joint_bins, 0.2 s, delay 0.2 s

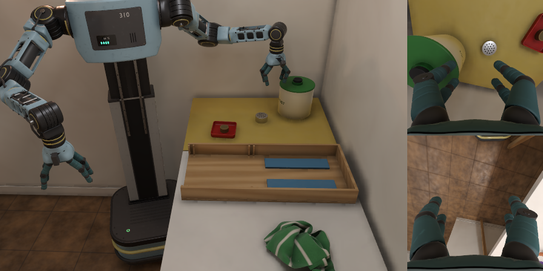R joints 58 30 -59 74 60 -95 -54, 551 -195 220, 0 0 -100, 0 100 0, 112, tips 19 -66 131, 19 66 131, -19 66 131, -19 -66 131. L joints -48 25 76 97 52 -99 34, 49 646 201, -1 1 -100, 1 -100 -1, 64, tips 19 40 131, 19 -40 131, -19 -39 131, -19 40 131. Torso joints 822. Base. Camera 1435 85 928, -81 13 -57, 19 98 -4

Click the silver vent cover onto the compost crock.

128 128 128 128 128 128 128 255 128 128 128 128 128 128 128 128 128 128 128 128 134 120 113 119 117 146 126 145 128 128 128 128 128 128 128 128 128 128 128 128 128 128 128 128
